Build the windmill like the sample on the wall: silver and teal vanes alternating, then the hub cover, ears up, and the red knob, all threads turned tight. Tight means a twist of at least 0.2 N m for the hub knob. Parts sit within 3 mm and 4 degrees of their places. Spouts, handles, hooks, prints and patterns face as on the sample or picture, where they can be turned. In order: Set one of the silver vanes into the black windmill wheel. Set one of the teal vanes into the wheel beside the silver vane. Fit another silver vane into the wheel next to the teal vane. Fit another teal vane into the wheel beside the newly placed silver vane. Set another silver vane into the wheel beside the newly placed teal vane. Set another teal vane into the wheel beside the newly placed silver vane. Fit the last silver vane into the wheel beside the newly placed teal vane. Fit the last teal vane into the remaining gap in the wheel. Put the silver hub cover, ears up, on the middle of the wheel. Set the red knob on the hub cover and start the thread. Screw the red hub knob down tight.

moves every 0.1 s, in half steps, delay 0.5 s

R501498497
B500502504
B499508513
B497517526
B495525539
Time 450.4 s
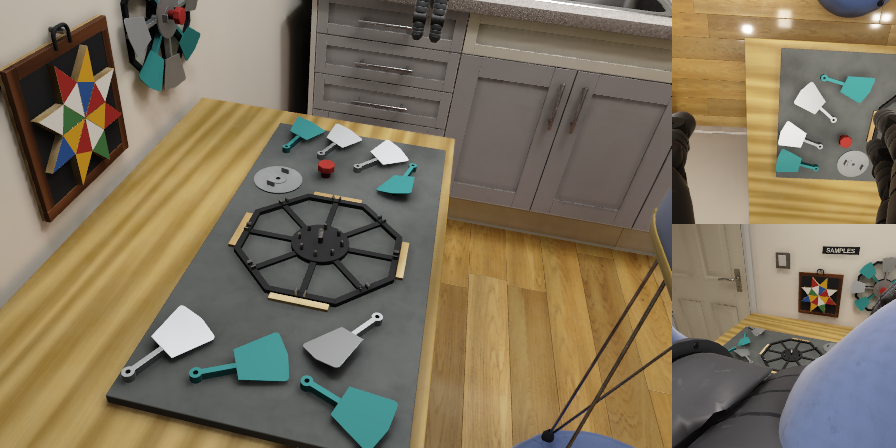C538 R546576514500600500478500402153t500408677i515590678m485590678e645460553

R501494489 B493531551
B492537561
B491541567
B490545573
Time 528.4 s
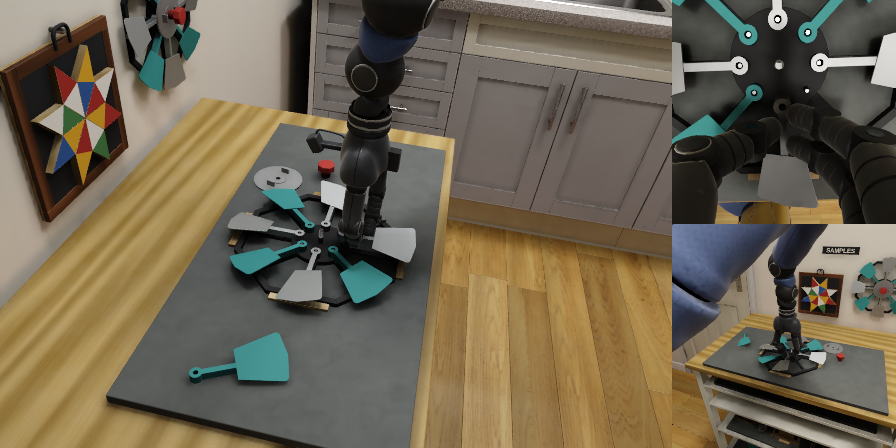C538 R514635425500600499529501596003t500487676i515512678m485513678e573469474

R502506499
R504502499
R504500499
hold
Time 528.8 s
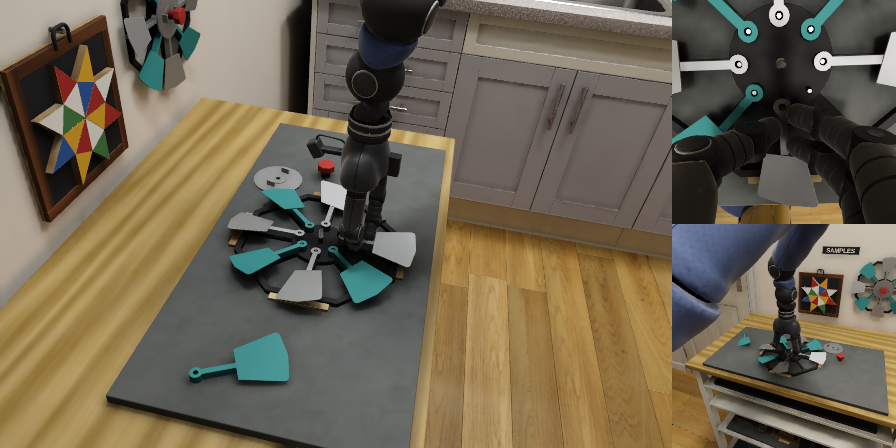C538 R514637425500600499530501596003t500487676i515512678m485513678e572471474

hold
Rt500511495i500492497m500491496
Rt500504499i500497499m500497499
Rt500499500i500501500m500501500
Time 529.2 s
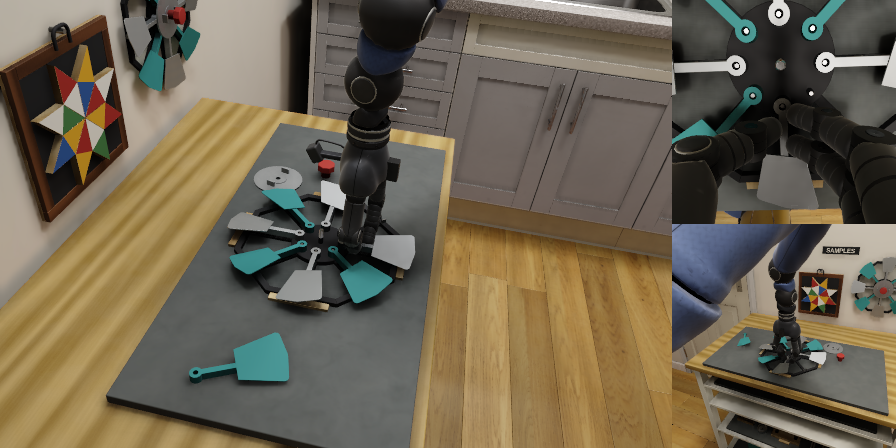C538 R514638425500600499529501596004t500486677i515512678m485513678e571471474

Rt500498500i500502500m500502500
Rt500497500i500503500m500503500
Rt500496500i500504500m500504500
Rt500494500i500507500m500506500
R502498499t500496500i500508500m500507500
Ri500507500
Rm500504501
Ri500503501m500501501
R502492499m500498500
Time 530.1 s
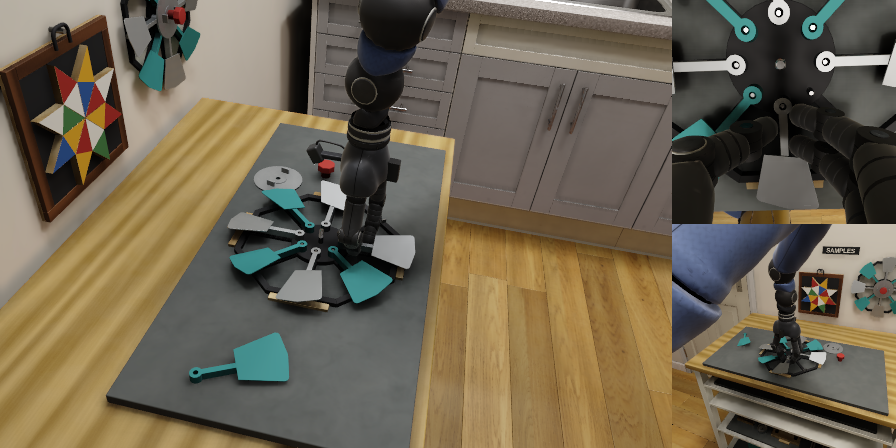C538 R514638425500600499529501596013t500481677i515516678m485517678e571472474

R502486499
R502474499i500499500e508486493
R503464497i500497500e516478491
R503458497m500499500e518478492
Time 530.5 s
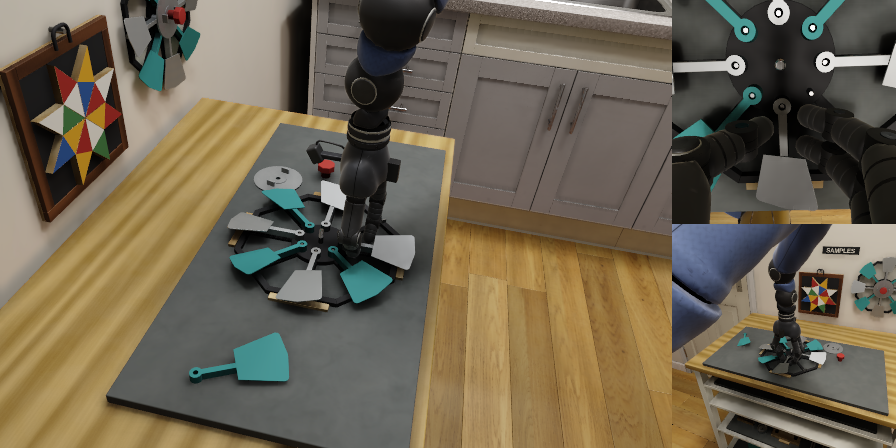C538 R514638425501600499530501596021t500479677i515521677m485523678e571472474

R501460496e517484494
R492468488500498500500e504490492
R486478477500496500500
R473488461502492499500
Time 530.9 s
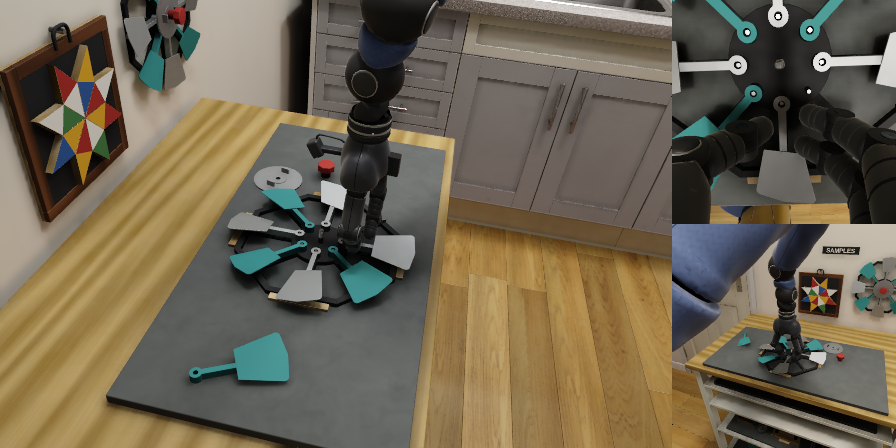C538 R514634425500600499530501596020t500479677i515522678m485521678e574468473

R460496441500486500500
R451500426500484500500e438536484
R443498415500482500500e432538478
R440498412498480501500e427524456
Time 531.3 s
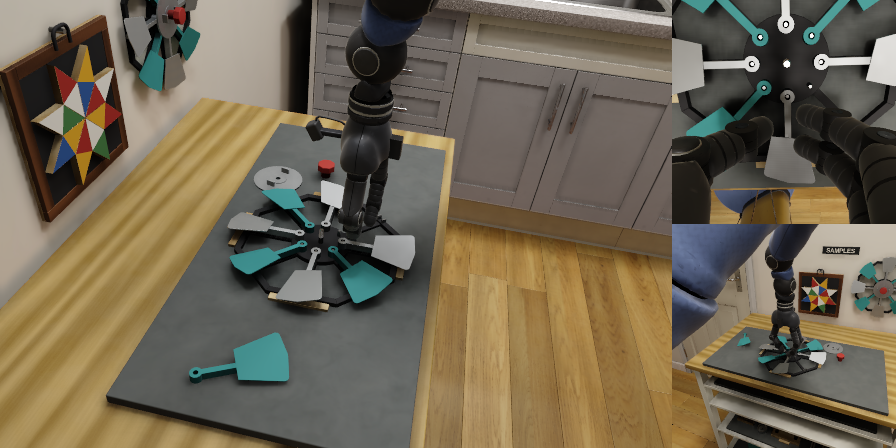C538 R513628423500600499528500596019t500479677i515520678m485520678e576464470

R439496408499478503500e426532459
R439498408499480503500e430536458
R437500409498480501500e430544459
R436500407498480501500e428552460
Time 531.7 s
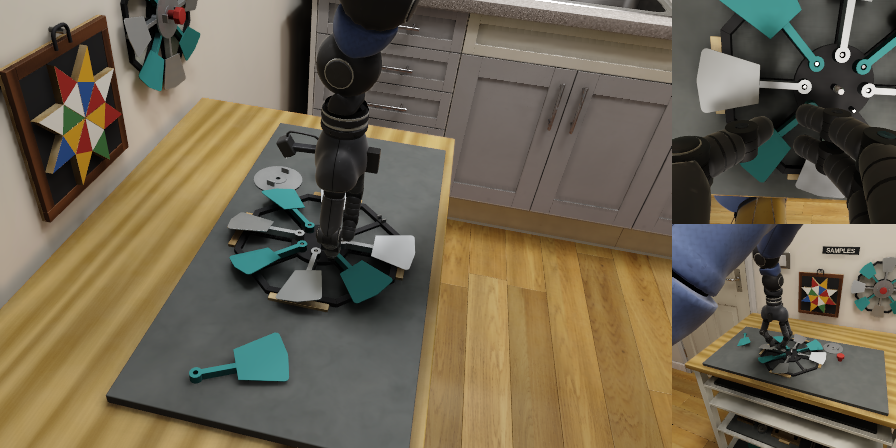C538 R502627408501600500517500599019t500479677i515520678m485520678e563468463

R440504410498480501500e430554459
R441506414499480503500e433558461
R444506419499482503500e442542449
R456506434498486501500e456524447
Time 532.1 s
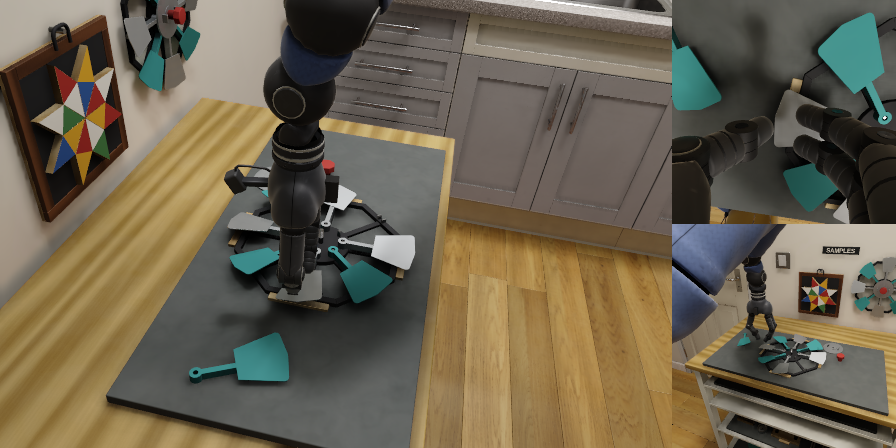C538 R487627389501600500501500600019t500479677i515520678m485520678e547474452

R469504449498488501500e465526463
R481504468499492503500e475532487
R491504486e484530501
R498502494e491520505
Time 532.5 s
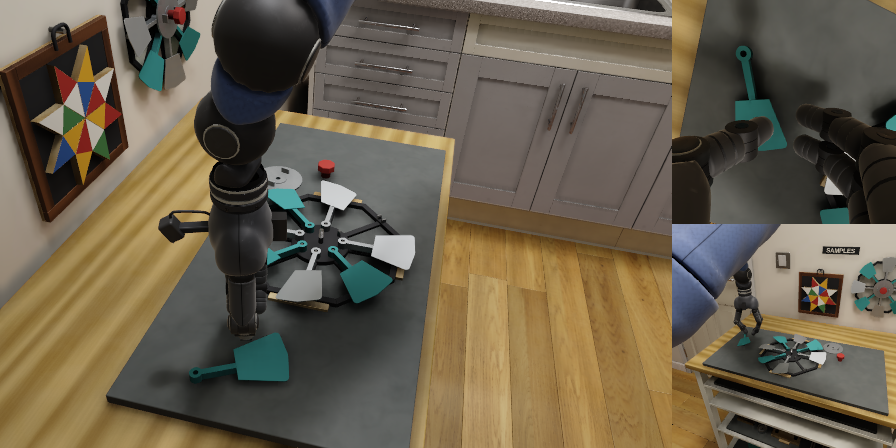C538 R474629371501600500487500599019t500479677i515520678m485520678e533483441

hold
hold
hold
R502500499
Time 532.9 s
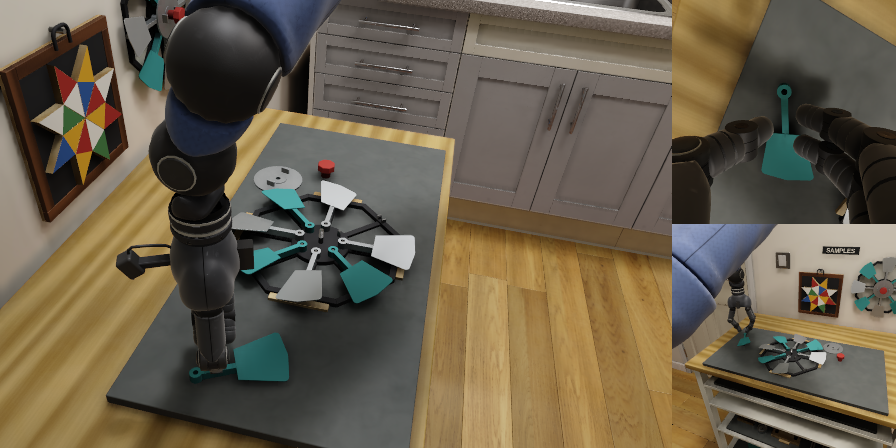C538 R469631363500600500481500598019t500479677i515520678m485520678e528487436

R501504502
R499510503
R499516503
R501522502500498500500
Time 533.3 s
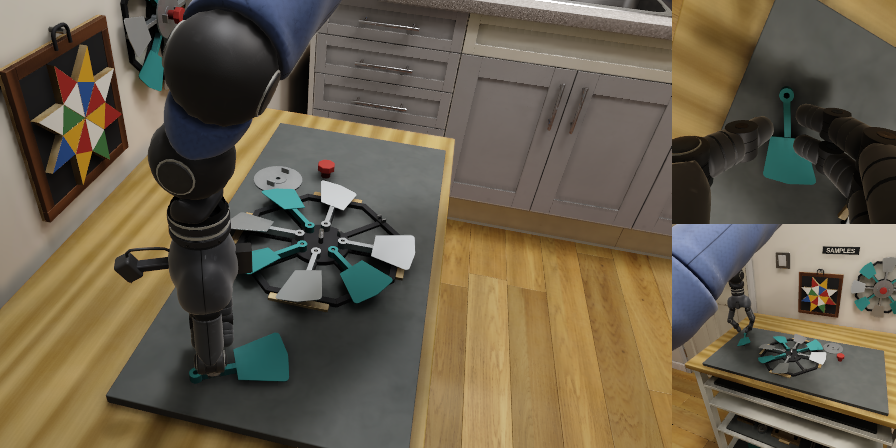C538 R468631363500600500481500598019t500479677i515520678m485520678e528488436

R503524501
R503522501
R502520499
R502512499
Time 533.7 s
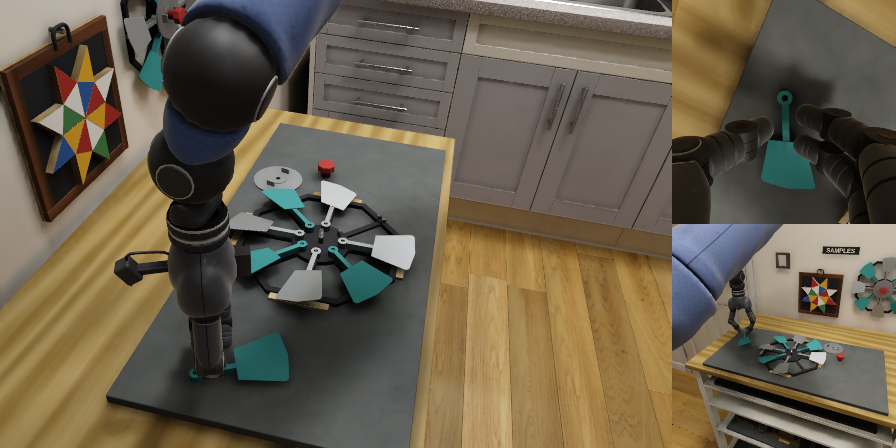C538 R468634364500600500481500598019t500479677i515520678m485520678e527489436

R504506499
hold
hold
R502502499t500499500
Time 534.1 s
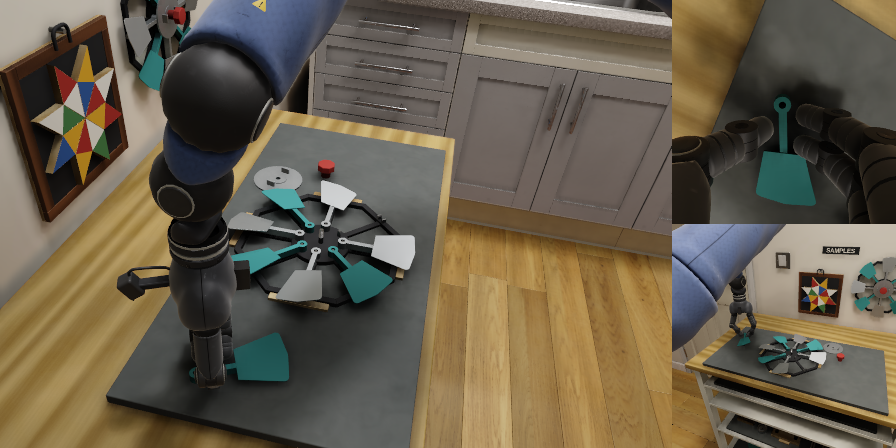C538 R468639364500600500480500598019t500479677i515520678m485520678e525492435

R502500499
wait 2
Rt500504500i500495500m500495500
hold
Rt500505500m500495500
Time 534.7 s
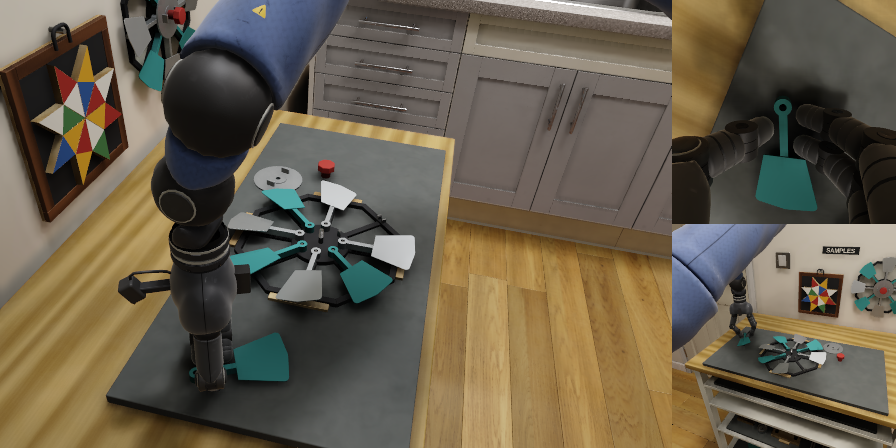C538 R468639364500600500480500598019t500479676i515520678m485520678e525492435

Rt500504500i500494500m500495500
R503500497t500504500i500494500m500495500
Rt500505500i500493499m500495500
Rt500499500i500492499m500500499
hold
Rt500506498i500493497m500495498
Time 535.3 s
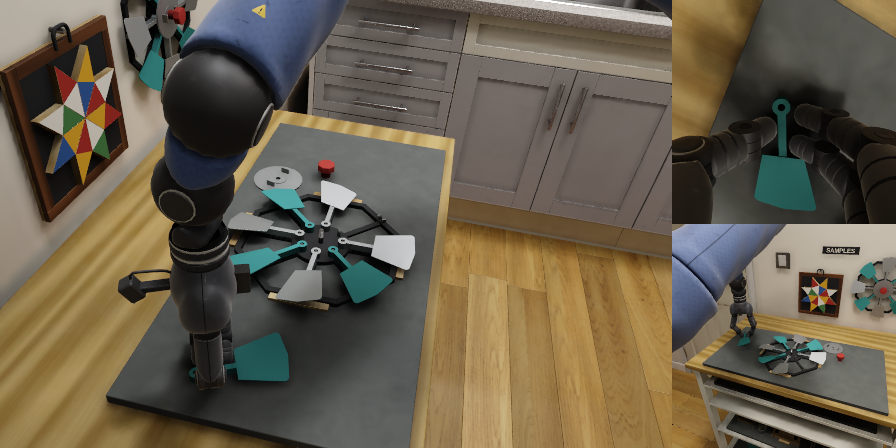C538 R468639364500600500481500598011t500483676i515518679m485515678e525492435

Rt500512495i500489495m500490497
Rt500516494i500487495m500487496
hold
R504496499t500514494
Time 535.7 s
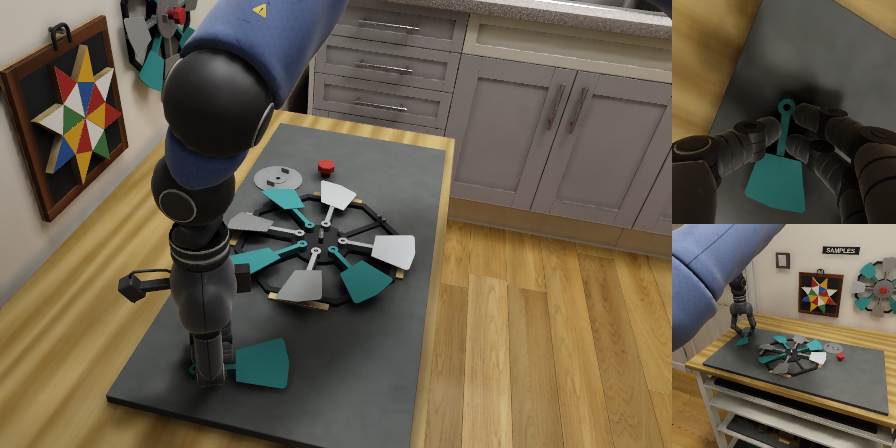C538 R468639364500600500481500598008t500485677i515517680m485513678e525492435

R504492499
R504482499i500489495m500488495
R502468499e504496507
R501460497
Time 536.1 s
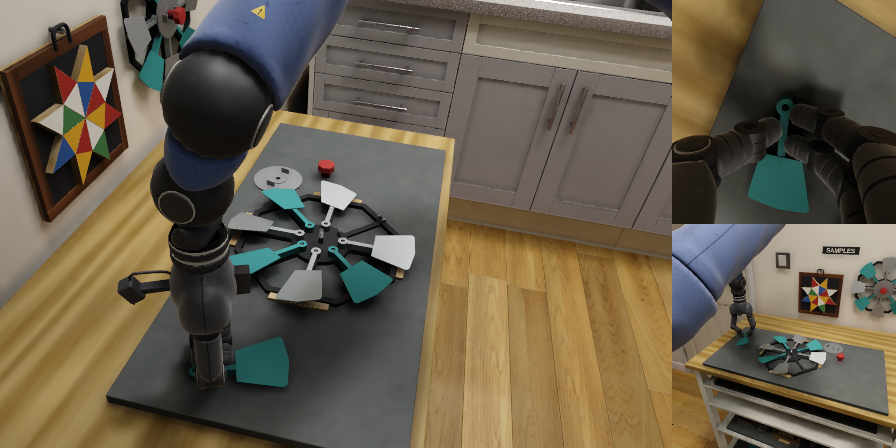C538 R468639364500600500481500598003t500487676i515514678m485511678e525492435

R502456499
R506462504t500510496i500494498m500490496
R510468511
R519480525500498500500
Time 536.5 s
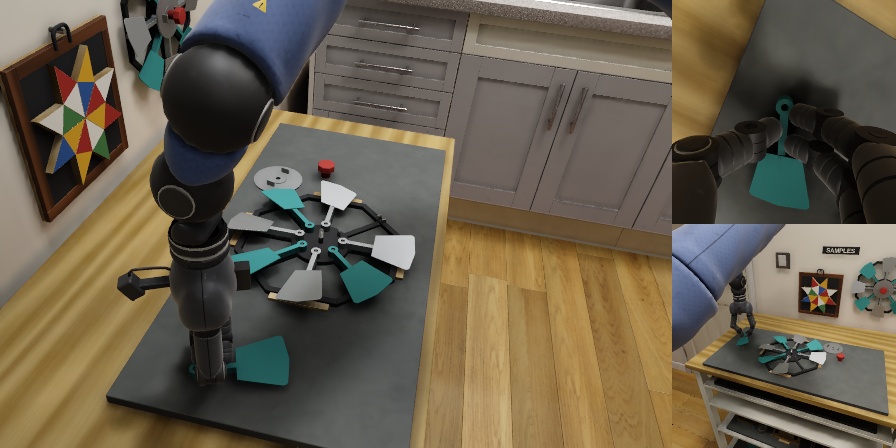C538 R468636364500600500480500598003t500487676i515513678m485511678e526491436

R529488543500494500500
R539494561502492499500e528508560
R548496577502492499500
R555496585500490500500
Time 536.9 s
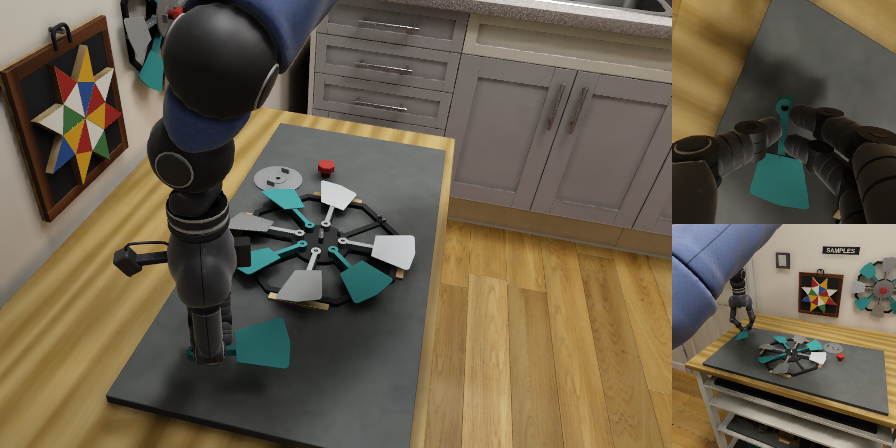C538 R469629365500600500480500598004t500487677i515514678m485511678e529487438

R557496591500490500500t500511495i500493497
R560496594501490497500t500512495i500492497m500488495
R560496594501490497500t500514494i500490496m500487494e563528591
R557496593502490499500e567534592
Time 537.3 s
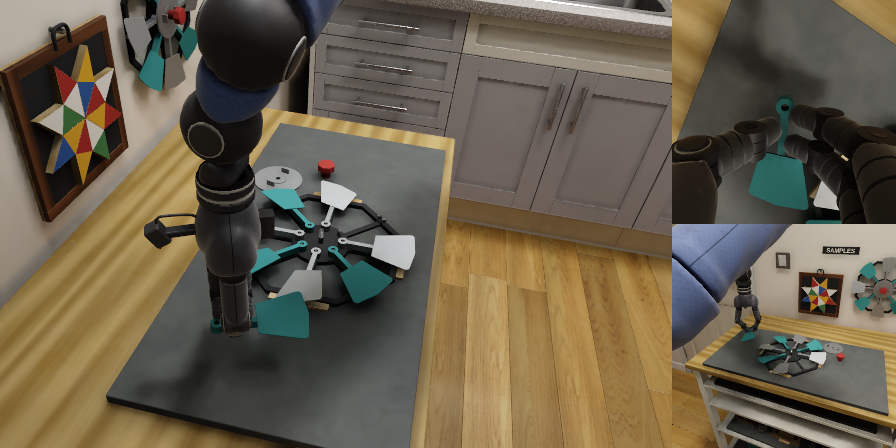C538 R476628378500600500475500597004t500487677i515514678m485511678e537487452

R554500590502490499500e565538584
R549502581504490499500e560540575
R544502572504492499500e554540563
R539504563504492499500
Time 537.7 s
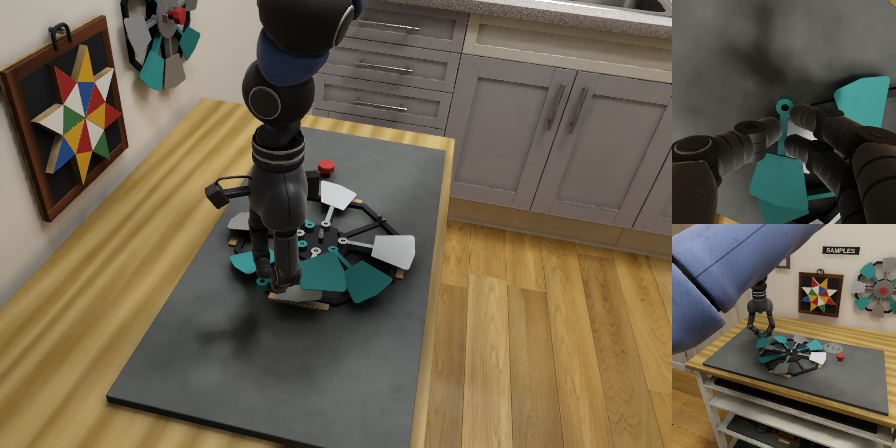C538 R488628398500600499468501595004t500487676i515514678m485511678e551491472

R538504559502492499500
R537506557502494499500e550500530
R538506559502494499500e547450504
R535504556504494499500e542438495
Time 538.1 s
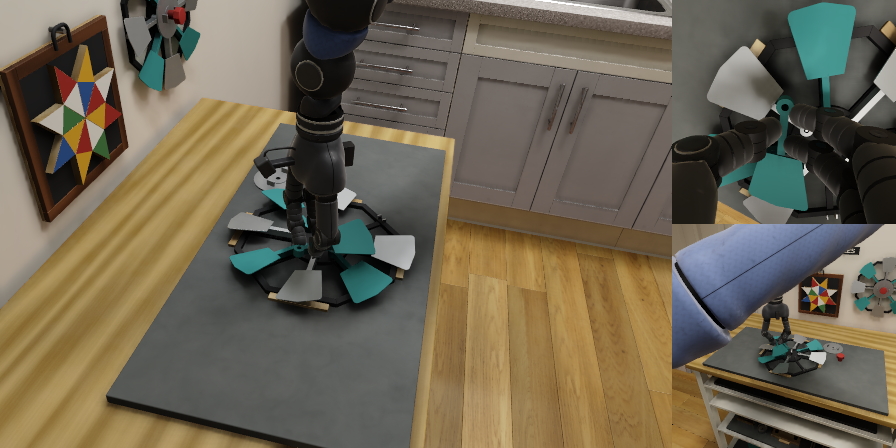C538 R499629415500600499461501592003t500487676i515514678m485511678e566500490

R532506548502496499500e537470505
R525510538500496500500
R514508525
R507506510
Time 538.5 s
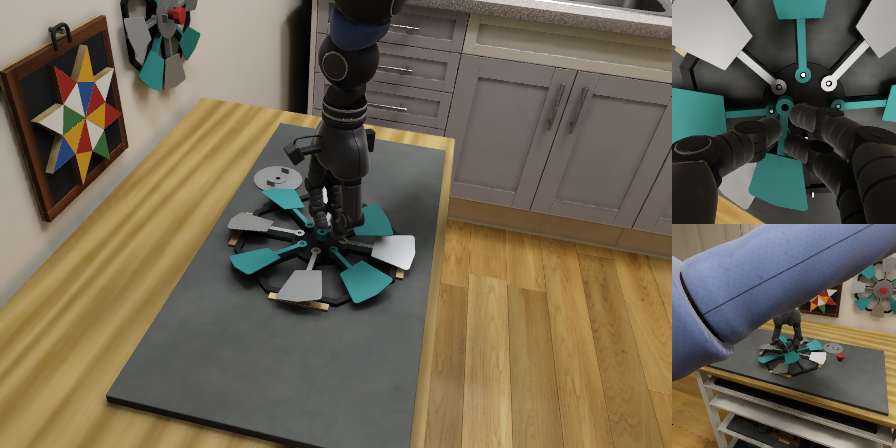C538 R507631428500600499456501590003t500487676i515514678m485511678e577499497

R503502501502500499500t500514493i500491497m500486494
hold
hold
hold
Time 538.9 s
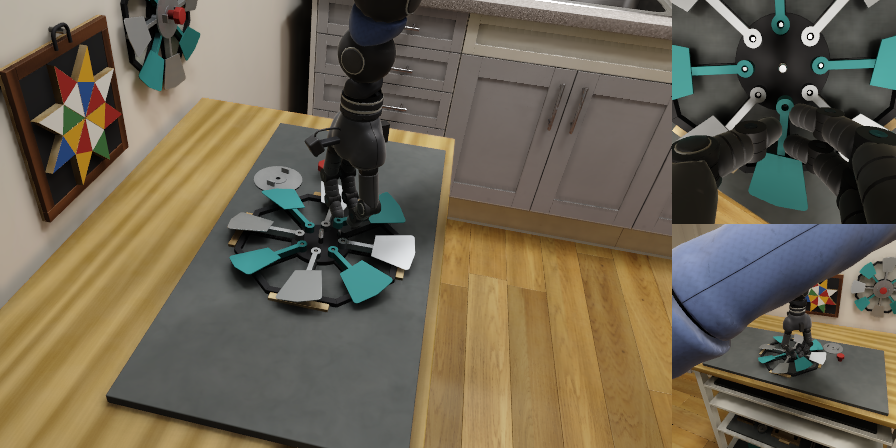C538 R512634436500600499453501588003t500487676i515514678m485511678e584495498

R504498499500498500500
R502498499500496500500
R501496497499492498500
R501496496499488496500
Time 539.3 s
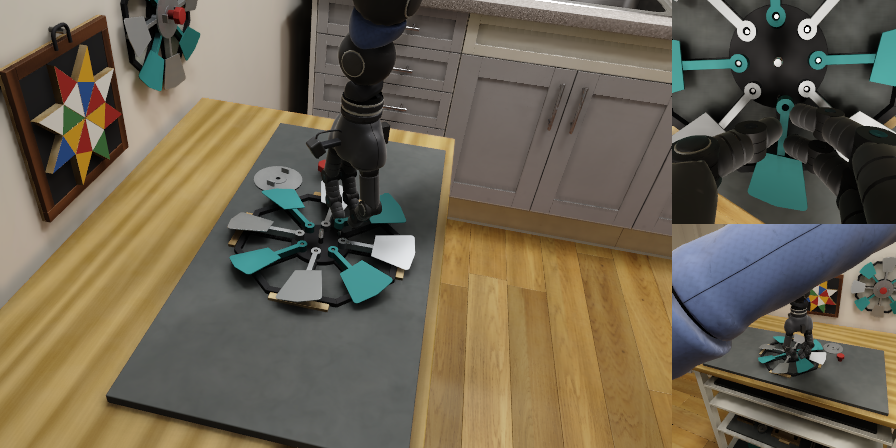C538 R512634437500600500453500588003t500487676i515514678m485511678e584495498

R503498495499486498500
R503500495499488498500
R503500497501492497500
R502504499
